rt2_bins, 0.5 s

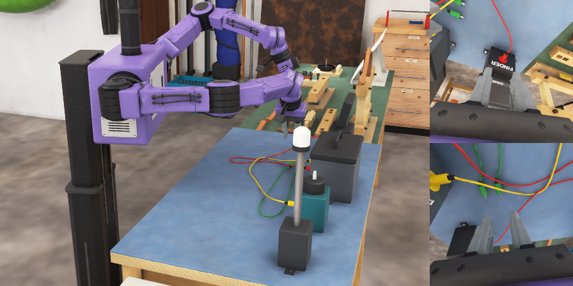R 563 106 973, 8 34 -94, -98 21 0, 30. L 578 259 1083, 43 0 -90, 0 100 0, 32. Base. Camera 496 -1659 1610, -10 93 -36, 99 11 0

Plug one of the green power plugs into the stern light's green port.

0 135 156 71 127 129 132 183 128 128 128 128 128 128 168 128 128 128
